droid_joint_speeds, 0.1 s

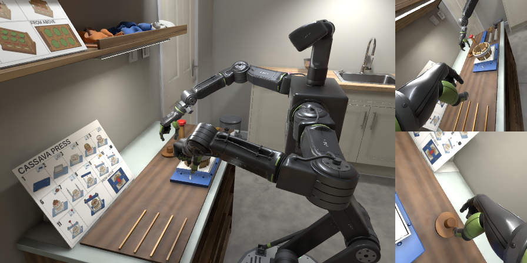R joints 98 25 -121 71 95 -31 19, 639 -111 101, 0 0 -100, 87 50 0, 29, tips 15 17 124, 15 77 125, 6 43 74, -10 40 66, -21 39 60. L joints 85 96 -80 114 127 -55 -46, 390 333 238, 15 -21 -97, -56 79 -26, 12, tips 15 -27 124, 15 -66 126, 7 -43 74, -10 -40 66, -21 -39 59. Torso joints 431. Base. Camera 161 1078 699, 25 -88 -40, -96 -27 0

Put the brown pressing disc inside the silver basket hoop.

[-0.07, -0.12, -0.27, -0.09, 0.07, 0.29, -0.02, 0.70, 0.000, 0.000, 0.000, 0.000, 0.000, 0.000, 0.000, 0.000, 0.000, 0.000, 0.000, 0.000, 0.000, 0.000, 0.000, 0.01, -0.01, 0.02, -0.01, 0.00, -0.02, 0.02, 0.87, 0.000, 0.000, 0.000, 0.000, 0.000, 0.000, 0.000, 0.000, 0.000, 0.000, 0.000, 0.000, 0.000, 0.000, 0.000, -0.007, 0.000, 0.000, 0.00]
